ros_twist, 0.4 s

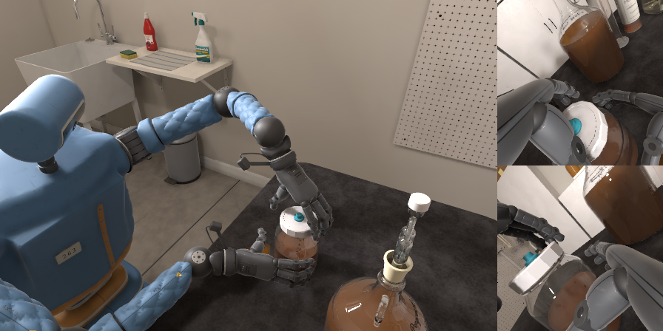R 675 233 76, 26 95 -18, 97 -26 2, 96, tips 17 -35 108, 32 128 108, 6 129 110, -20 128 106. L 684 255 154, 0 0 -100, -97 23 0, 96, tips 17 21 117, 30 -115 119, 6 -116 119, -19 -116 116. Camera 901 -296 722, -44 69 -57, 85 52 -2

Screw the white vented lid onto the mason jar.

right_twist: {linear: {x: 0.005, y: 0.046, z: -0.001}, angular: {x: 0.01, y: 0.06, z: 0.09}}
right_gripper: {position: 0.096}
right_thumb: {thumb_x: 0.000, thumb_y: 0.000, thumb_z: 0.000}
right_index: {index_x: 0.000, index_y: 0.000, index_z: 0.000}
right_middle: {middle_x: 0.000, middle_y: 0.000, middle_z: 0.000}
right_ring: {ring_x: 0.000, ring_y: 0.000, ring_z: 0.000}
left_twist: {linear: {x: 0.010, y: -0.005, z: 0.000}, angular: {x: 0.00, y: 0.00, z: 0.00}}
left_gripper: {position: 0.096}
left_thumb: {thumb_x: -0.002, thumb_y: -0.013, thumb_z: 0.009}
left_index: {index_x: -0.002, index_y: 0.016, index_z: 0.008}
left_middle: {middle_x: 0.000, middle_y: 0.013, middle_z: 0.008}
left_ring: {ring_x: -0.001, ring_y: 0.013, ring_z: 0.008}
